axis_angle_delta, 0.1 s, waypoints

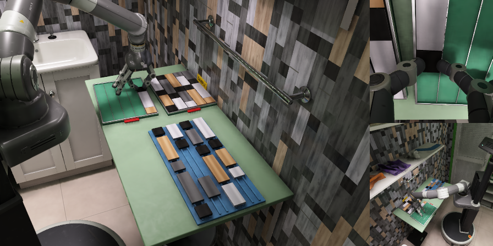R 621 178 38, 0 1 -100, -90 44 0, 17, tips 0 -22 176, 30 104 172, 0 18 178, -30 108 170. Base. Camera -162 -827 818, 58 53 -62, 70 -72 3

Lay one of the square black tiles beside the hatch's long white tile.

position: 0.0 0.0 -0.1; rotation: -0.95 0.31 0.02 0.2; gripper: 2.4; thumb: 0.0 -0.3 0.0; index: 0.0 1.8 -1.3; middle: 0.0 0.5 0.0; ring: 0.0 1.1 -0.9
base: 0.0 0.0 0.0
